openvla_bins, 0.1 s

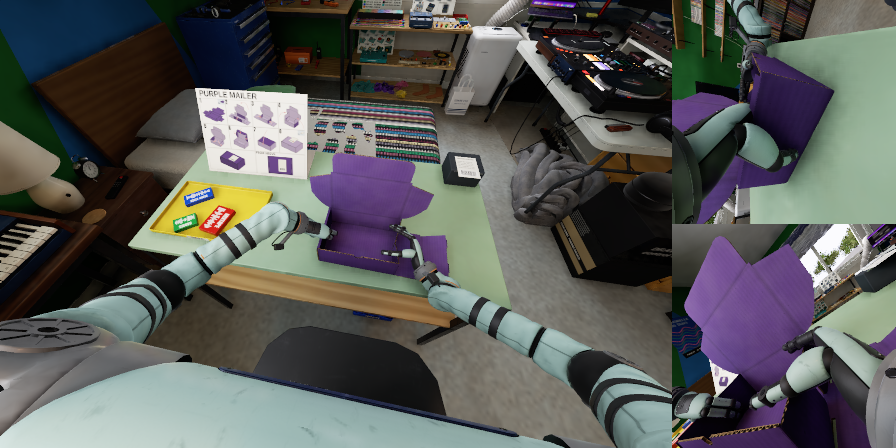R 155 47 660, -93 -29 23, 36 -82 44, 78, tips 18 -5 105, 17 84 106, 6 88 105. L -31 37 733, 21 17 96, -96 -14 23, 6, tips 12 -28 103, 17 -45 104, 4 -49 103. Base. Head 10 52. Camera 642, -1 -58 -82

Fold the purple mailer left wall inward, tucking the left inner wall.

128 128 128 128 128 128 253 128 128 128 128 128 128 128 128 128 128 128 128 128 128 128 0 128 128 128 128 127 129 128 128 128 128 128 128 128 128
